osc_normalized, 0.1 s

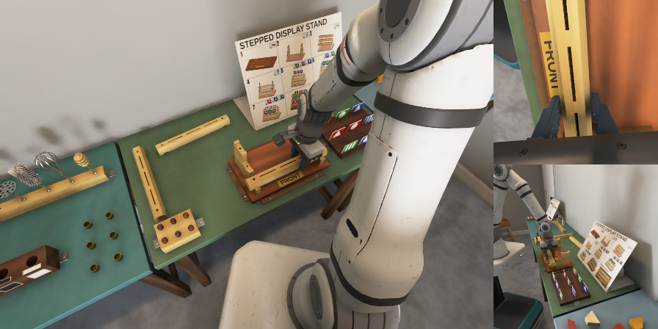R 435 78 57, 0 0 -100, 79 61 0, 35. Camera -7 162 673, 54 10 -83, 18 -98 0

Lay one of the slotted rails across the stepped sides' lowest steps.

[0.000, 0.000, 0.000, 0.000, 0.000, 0.000, 0.99]
